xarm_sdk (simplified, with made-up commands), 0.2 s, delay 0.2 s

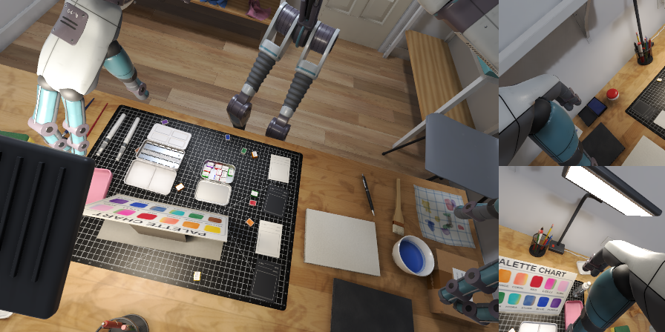R 731 -69 307, 1 0 -100, 100 0 1, 119, tips 21 -14 152, 30 130 154, 6 130 155. L 630 500 338, 0 0 -100, -100 0 0, 119, tips 21 13 152, 30 -130 154, 6 -130 154. Base. Camera 866 208 654, -48 -11 -87, -50 85 17
right.set_servo_cartesian([730.7, -69.5, 307.4, 179.6, 0.0, 90.0])
right.set_gripper_position(850)
right.move_thumb(21.3, -13.6, 151.9)
right.move_index(29.9, 129.6, 153.6)
right.move_middle(5.7, 130.3, 154.5)
left.set_servo_cartesian([629.9, 500.3, 338.2, 179.8, 0.1, -90.0])
left.set_gripper_position(850)
left.move_thumb(21.4, 13.5, 151.9)
left.move_index(29.9, -129.6, 153.6)
left.move_middle(5.8, -130.1, 154.5)
base.move(0.0, 0.0, 0.0)

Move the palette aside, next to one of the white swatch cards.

right.set_servo_cartesian([730.5, -69.7, 307.9, 179.6, -0.1, 90.0])
left.set_servo_cartesian([629.7, 500.0, 338.8, 179.8, 0.1, -90.0])
base.move(-2.7, -53.7, 3.8)
